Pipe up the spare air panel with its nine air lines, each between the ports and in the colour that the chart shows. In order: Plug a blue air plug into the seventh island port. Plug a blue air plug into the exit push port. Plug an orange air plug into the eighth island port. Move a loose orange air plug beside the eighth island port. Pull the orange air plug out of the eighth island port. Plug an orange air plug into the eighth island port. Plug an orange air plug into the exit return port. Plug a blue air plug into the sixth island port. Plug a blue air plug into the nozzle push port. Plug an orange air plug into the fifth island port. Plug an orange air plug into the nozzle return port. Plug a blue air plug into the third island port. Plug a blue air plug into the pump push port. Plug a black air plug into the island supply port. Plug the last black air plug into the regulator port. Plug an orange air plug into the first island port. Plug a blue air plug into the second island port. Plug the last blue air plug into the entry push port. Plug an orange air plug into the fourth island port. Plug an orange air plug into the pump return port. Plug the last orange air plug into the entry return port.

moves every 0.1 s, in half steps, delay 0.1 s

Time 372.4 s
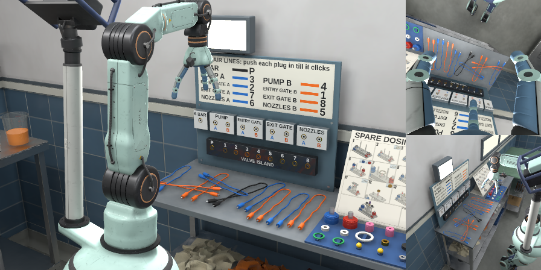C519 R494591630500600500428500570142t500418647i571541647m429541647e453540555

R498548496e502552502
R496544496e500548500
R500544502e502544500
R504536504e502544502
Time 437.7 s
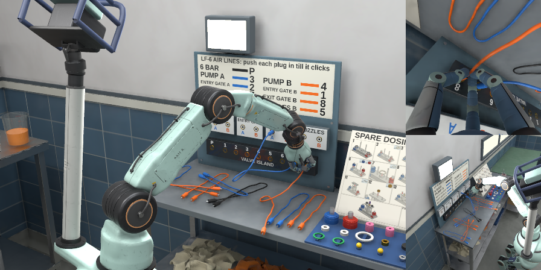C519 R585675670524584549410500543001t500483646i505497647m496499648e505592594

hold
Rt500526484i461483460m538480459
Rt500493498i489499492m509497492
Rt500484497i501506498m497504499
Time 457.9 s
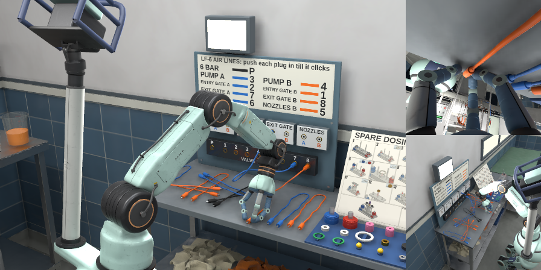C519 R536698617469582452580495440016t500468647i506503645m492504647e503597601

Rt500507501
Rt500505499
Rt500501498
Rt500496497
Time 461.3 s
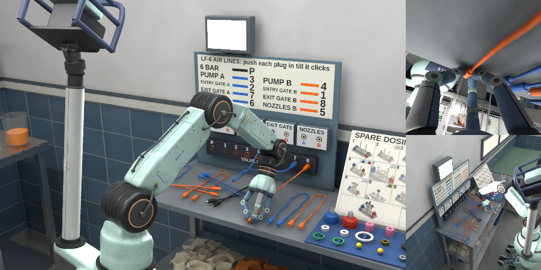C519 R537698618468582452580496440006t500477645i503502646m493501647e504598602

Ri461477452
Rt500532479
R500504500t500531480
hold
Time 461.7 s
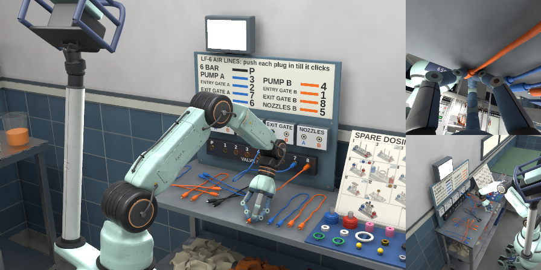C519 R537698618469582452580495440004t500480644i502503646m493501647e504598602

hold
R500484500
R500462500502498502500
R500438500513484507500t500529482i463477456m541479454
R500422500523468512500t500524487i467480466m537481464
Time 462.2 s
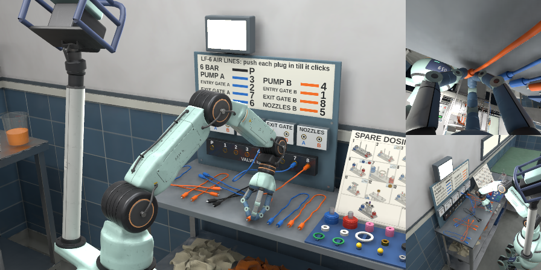C519 R537695618468582452580496440004t500480644i502503646m493501647e502595601

R500420502531454513500i468480467m536482465
R500426504536446514500t500527484i465478461m539480459
R505432510536442514500t500530481i462477455m542479453
R508440517535440512500t500532480i461476452m543478450
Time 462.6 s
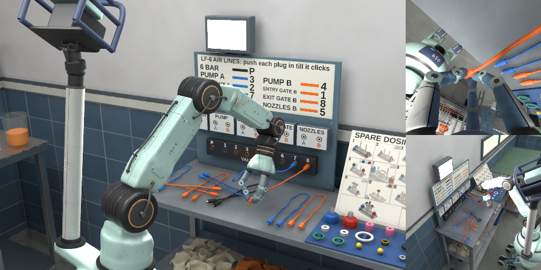C519 R537677619475590464595516475004t500480644i502503646m493501647e493580591

R511448527535438508500
R514454535533436507500
R516460539531436505500
R516464543530434501500t500531480
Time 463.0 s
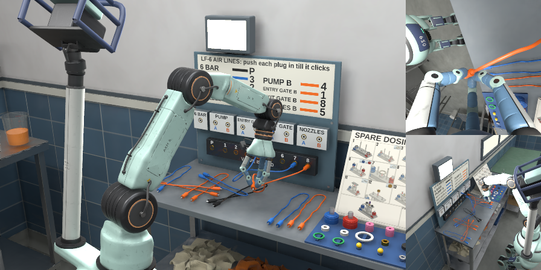C519 R540666625484596478594522526000t500488640i502497644m493495645e488575587

R516468543530432497500t500519488i465483461m541485458
R514472543528432497500t500522486i465479457m544486453
R513478533522446496500t500492507i510500505m504510502
R508488517512472497500i510500505
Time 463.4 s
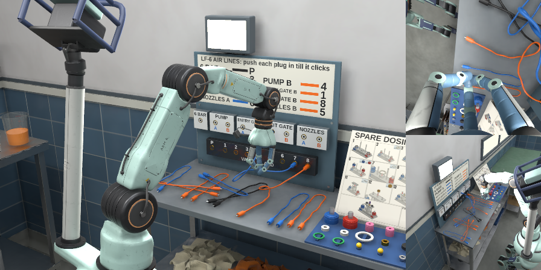C519 R544659635493599493570510571003t500489640i493502642m492492645e485572585

Rt500494505
Rt500500502
R500500500500500500500t500504500
Rt500487500i500499497m500505499
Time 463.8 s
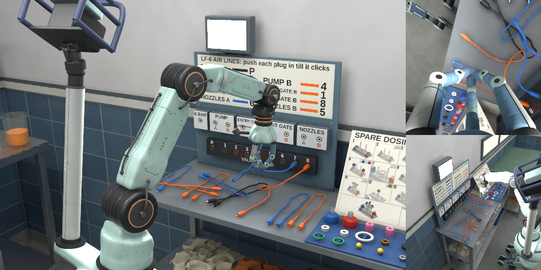C519 R544658636494600496564507576004t500483646i505504648m493499647e485572585

Rt500483500
hold
hold
hold
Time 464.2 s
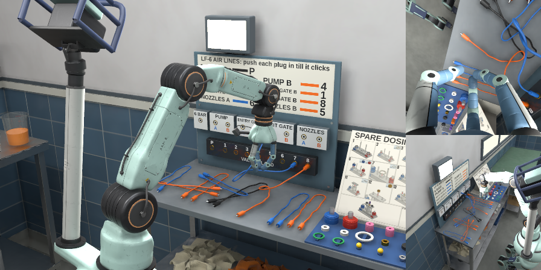C519 R544658636494600496564507576015t500469646i507504646m492504647e485572585

hold
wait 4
R489510495
R479524492498504500500
R471536489494518503500
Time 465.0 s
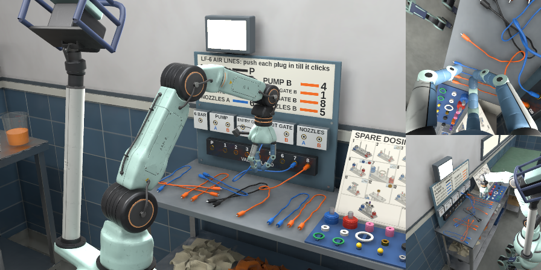C519 R543660636494600496565507576016t500468646i507504646m492504647e484572585

R469544489488536505500
R475542491483554506500
R481536490477566506500
R483530490472570505500
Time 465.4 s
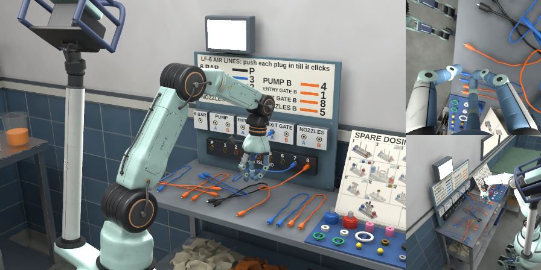C519 R537668633488599488584517551016t500468646i507504646m492504647e486574588

R485528491470572503500
R485528491468572499500
R487528491468570497500
R487528491465570496500
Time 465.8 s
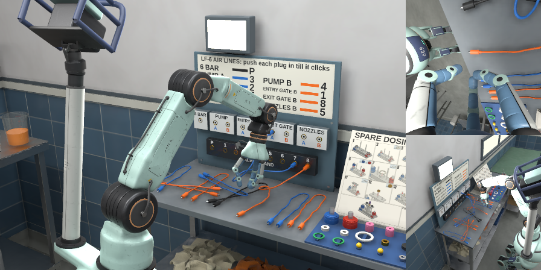C519 R534674631478595477597524504016t500468646i507504646m492504647e490579592

R485530491463568494500
R485532493461564492500
R487536495459560490500
R492546497463552490500
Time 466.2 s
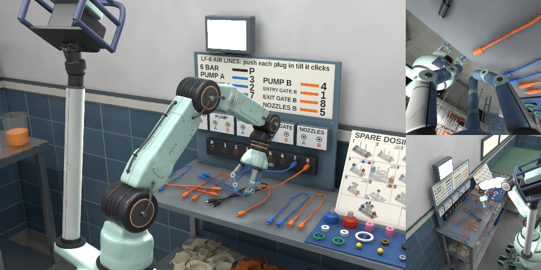C519 R530680629467588466586513451016t500468646i507504646m492504647e495586598

R496554496473540491500
R498546496485522493500
R498532498
R498516500
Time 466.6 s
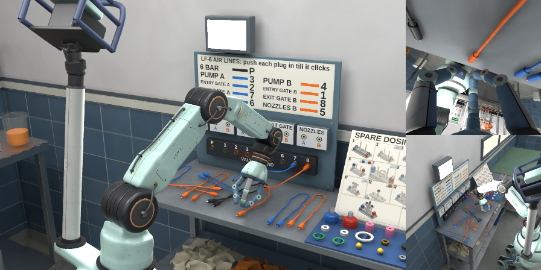C519 R529690628461582458568495427016t500468646i507504646m492504647e500595603

R500504500500500500500
hold
hold
R502516502
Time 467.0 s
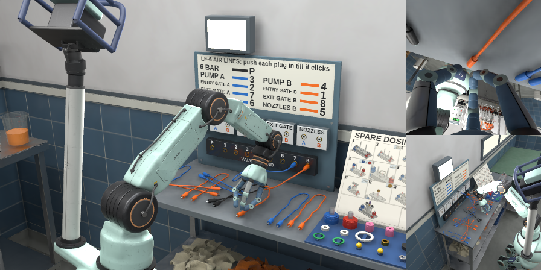C519 R529692628461582458567495426016t500468646i507504646m492504647e500596603

R504530502500502502500
R502530502
R500522502
R498516502
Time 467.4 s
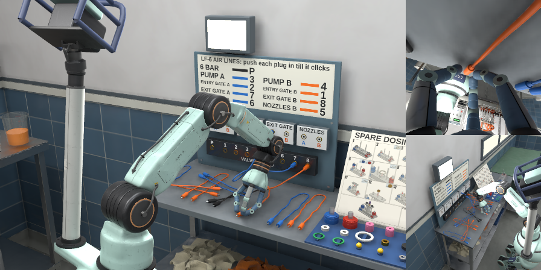C519 R529697629460581458567495426016t500468646i507504646m492504647e502599605

R498514500
Rt500500501i499499500
R502510500500500498500i498498500m501500500
Rt500499502
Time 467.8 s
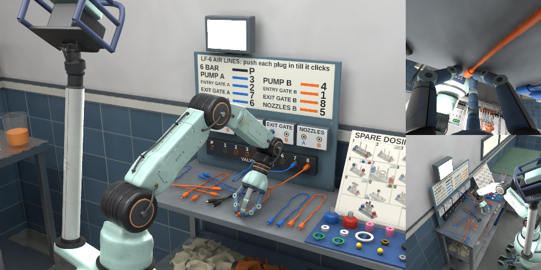C519 R529698629459582459567496426015t500469646i506504645m492504647e503600605

Rt500499502i498497500
Ri500499499
Rt500498502i500500499
Rt500497501
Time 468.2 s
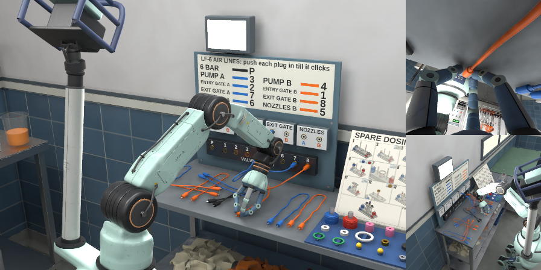C519 R529698629459582460567497426014t500469647i506502645m492504647e503600605

R500512498i500501500
Rt500506499i497500501m505498499
Rt500505500
hold
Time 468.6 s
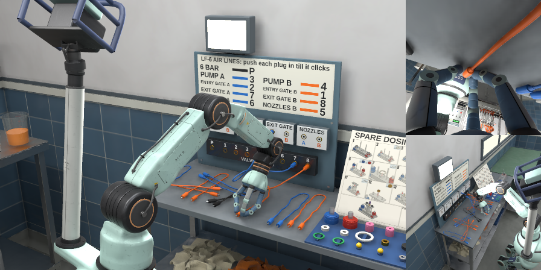C519 R529698629459582460567497426013t500470646i505502646m492504648e503599605

Rt500505500
Rt500505500
Rt500506500i499500500
hold
Rt500506500
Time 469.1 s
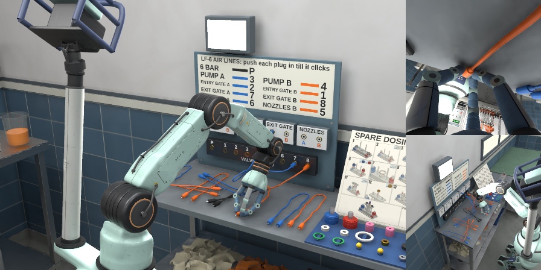C519 R529698629459582460567497426011t500473647i505502647m492504648e502599605

Rt500506500
Rt500507499
Rt500514494i484491489m519490487
Rt500528485i469482471m534481469
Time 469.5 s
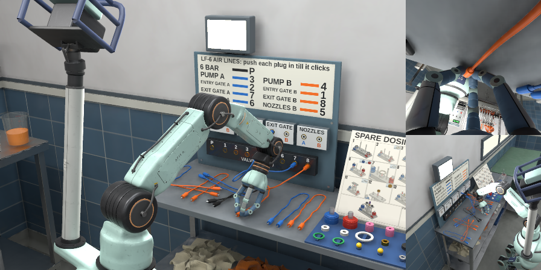C519 R529698629459582460567497426008t500476647i504502647m493503648e502599605

Rt500537475i459477450m543476449
hold
Rt500534477i461478452
Rt500533478
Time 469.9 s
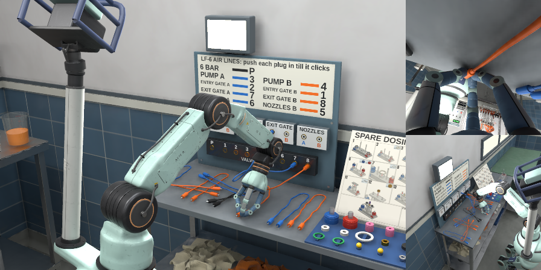C519 R529698629460582459567496426004t500480644i503502646m494502647e502600605

hold
Rt500532479
R500506500
hold
hold
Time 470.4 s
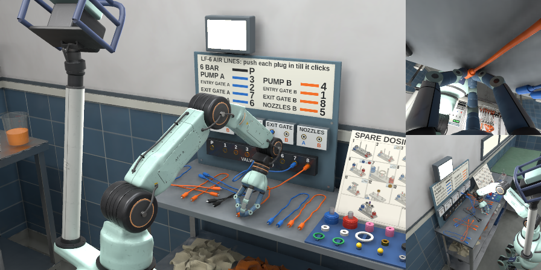C519 R529698629460582459567496426004t500480644i502503646m494502647e502600605

hold
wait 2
R500486500500500500500
R500462500502496502500
R502438502515482505500t500530481i463477456m541478454
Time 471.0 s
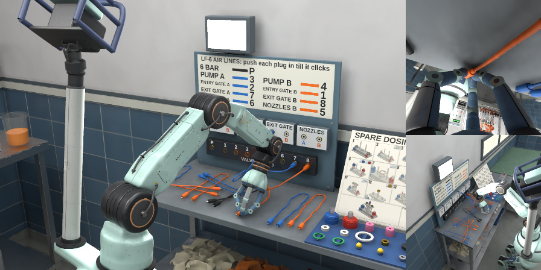C519 R529696629460582459567496426004t500480644i503503646m494502647e502599605

R502424502529464507500t500525486i467480465m537481464
R500424500537452510500t500524487i468480467m536481466
R500428502539444510500
R505436508539440508500t500528484i465478461m539480459
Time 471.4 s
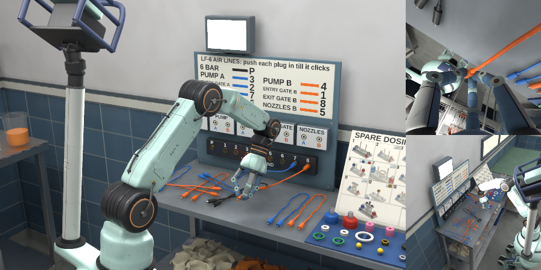C519 R529679630467589469588516455004t500480644i503503646m494501647e494584597

R510442515539436506500t500531480i462477455m541478453
R514448521539434504500t500533479i461477452m542478450
R519454526536434502500
R521458530534432499500
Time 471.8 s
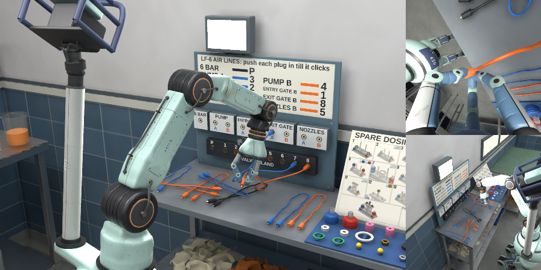C519 R532667634477596482597525507004t500480644i502503646m493501647e488577591

R524464534534432497500t500532479
R524466536534430495500t500528484i465478461m539480459
R524470534529430491500t500526485i466479464m538481462
R524470534527428487500t500529482i464477458m540479456
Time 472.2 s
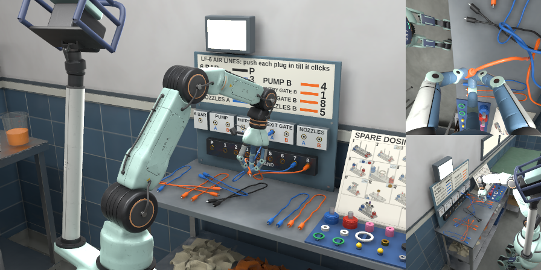C519 R537661641486599494584515553004t500480644i502503646m493502647e486575589

R522472534527428485500i464478459m540479457
R522476534524430483500i464477458m540479456
R523476532522430480500t500532479i461476452m542478450
R523478532520430478500
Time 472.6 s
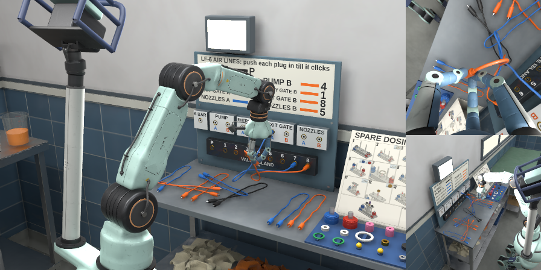C519 R543655650499599510539491592004t500480644i502503646m493501647e483572586

R522478534520428476500
R521478532517430472500
R523478532515432470500
R526480534513434469500
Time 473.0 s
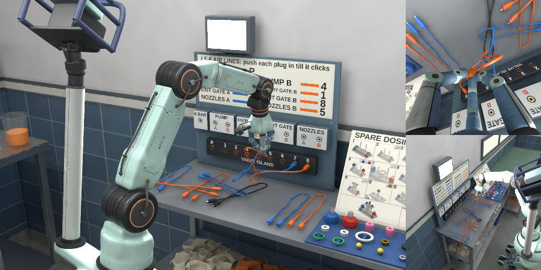C519 R548650657509596525484477596004t500480644i502503646m493501647e481570584

R528482535510434465500
R528482537508434463500
R530484537508436461500
R532488541506440459500
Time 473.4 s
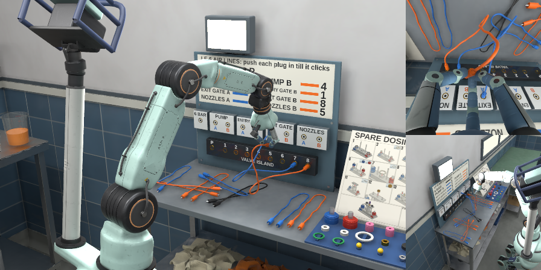C519 R555645666519590539435482574004t500480644i502503646m493501647e482570584

R537494546504446461500
R540502556503458470500
R541510562502474478500
R531510551501488488500
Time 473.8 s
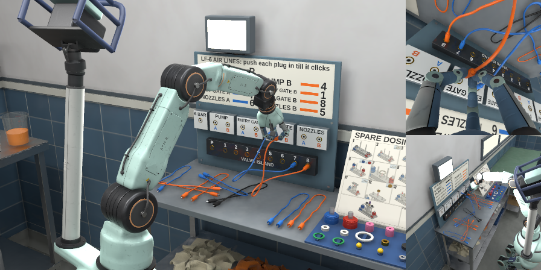C519 R564645678526584547413499550004t500480644i502503646m493501647e487575590

R519504532502496496500
R509500513t500530481i463477456m541479454
Rt500525486i467479465m537481463
Rt500522488i469481470m534482468
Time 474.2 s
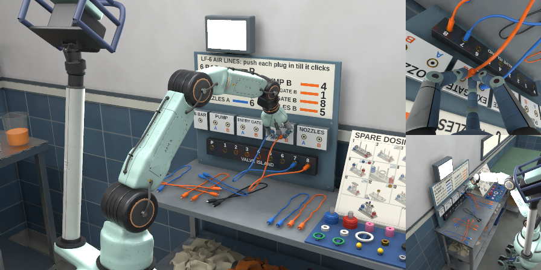C519 R567646682527583548412500548004t500480644i502503646m493502647e489579593

R500498500
hold
R500500500t500523488
hold
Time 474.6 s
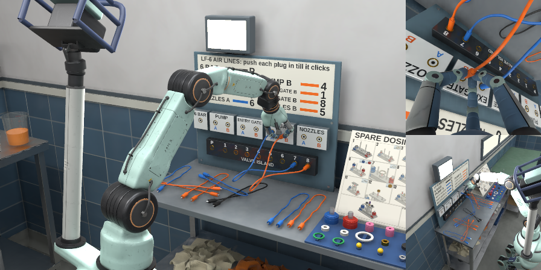C519 R567646682527583548412500548004t500480644i503503646m493502647e489578593

hold
hold
hold
Ri469481469
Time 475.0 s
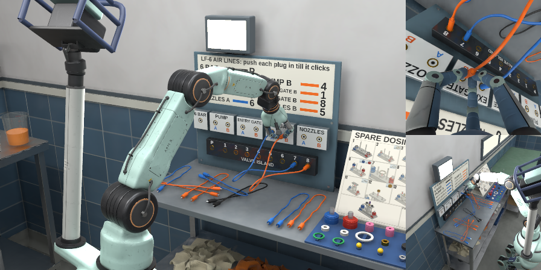C519 R567646682527583548412500548004t500480644i503503646m493501647e489578593

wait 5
R500500502
R505500508496496502500
R509502513492494505500
R511502513
R509500511
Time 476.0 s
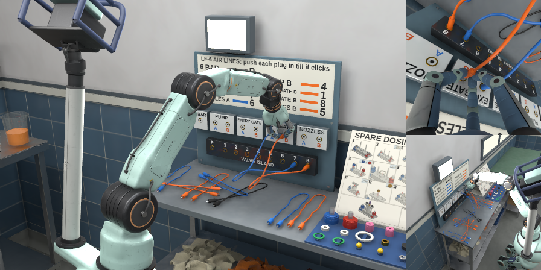C519 R568646684524586546411500546004t500480644i503503646m493501647e492582595

R507500509
R505500510
R507502511t500525486i467480466m536482465
R507504513t500528483i464478460m539480459
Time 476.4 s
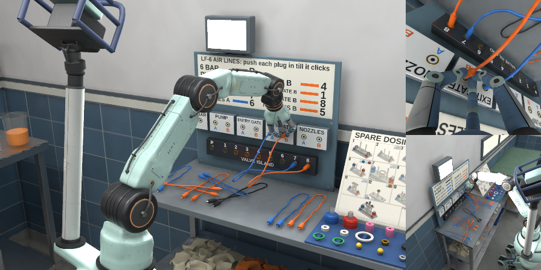C519 R569646685524586546411500546004t500480644i503503646m494501647e493584597

Rt500531480i462477454m541478453
Rt500532479i461476451m542478450
hold
Ri461476452
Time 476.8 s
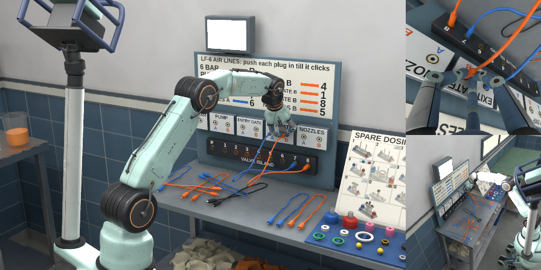C519 R569646686524586546411500546003t500481644i503503646m494502647e493585597

Rt500531480
hold
Rt500515491i472482472m531484472
Rt500482500i503500500m499502500
Rt500481498i502500499
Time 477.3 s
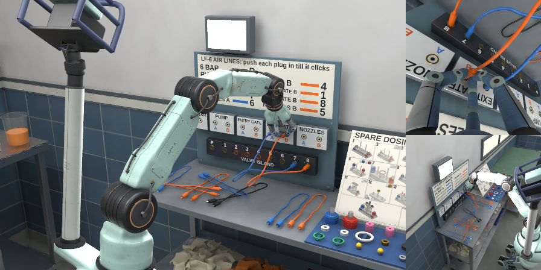C519 R569646686524586546411500546004t500480643i503503646m494501647e494585597

Rt500481498
Rt500493500m499504500
Rt500505501i498500499m498505500
Rt500510502m497507501
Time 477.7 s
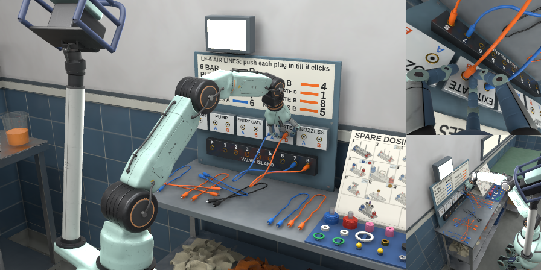C519 R570646687524585546411500546019t500461642i507504646m494503646e494585598

Rt500509501m496507501
Rt500505501m495506503
Rm494502503
Rm493498504
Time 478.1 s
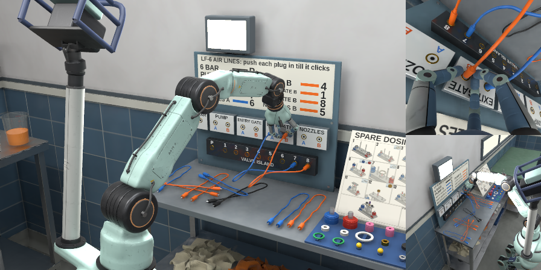C519 R570646687524585546411500546015t500471644i507504646m494508646e494585598

Rm493494503
Rm493490502
Rm494487501
Rm495487499
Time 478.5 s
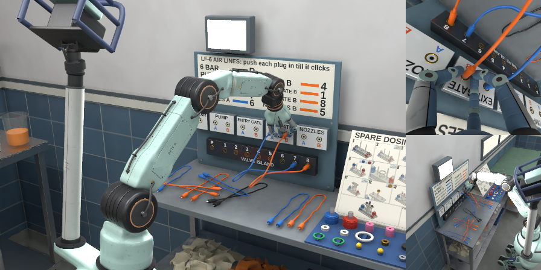C519 R569646687524585546411500545014t500472644i506503646m492506648e494585598

Rm496491497
Rm496497497
R502502496m493504499
R497502486m494508499
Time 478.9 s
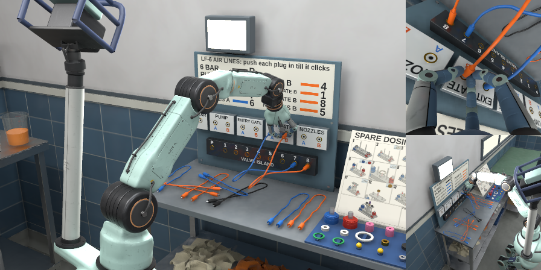C519 R569646687524585546411500545012t500472644i506503646m493499646e493584597

R492504479502502500500m496512500
R487506473504500498500m501509501
R488504477m504501501
Rt500499501m504496501
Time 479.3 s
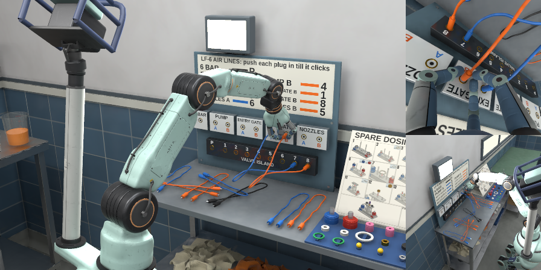C519 R568647682525584548411500546017t500472644i505503645m489510646e490580593

Rt500498501m504495500
Rt500497502m502496500
hold
R500500498t500498501
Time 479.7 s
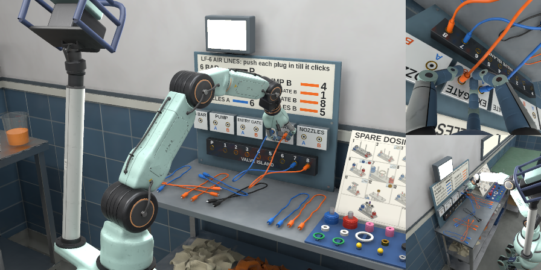C519 R567647682525584548411500546015t500469646i506503645m492505647e490579593

hold
R500500500
Rt500501500i500501501m503499499
Rt500504500i498499501m505498499
R498500498502500500500
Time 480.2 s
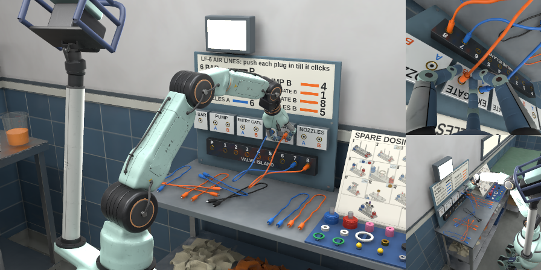C519 R567647681525584548411500546015t500469646i506503646m492504647e490579593

Rt500504500
Rt500504500
Rt500504500
Rt500504500m503499499
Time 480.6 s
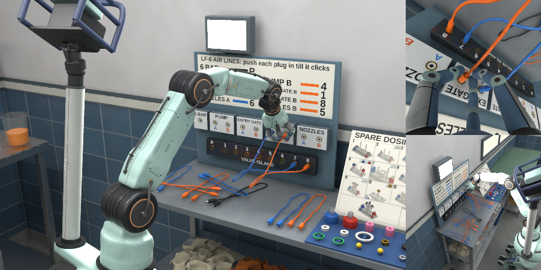C519 R567647681525584549411500546010t500474646i506502647m493503648e490579593

Rt500504500
Rt500504500
R498498500t500504500
R498496502t500502500
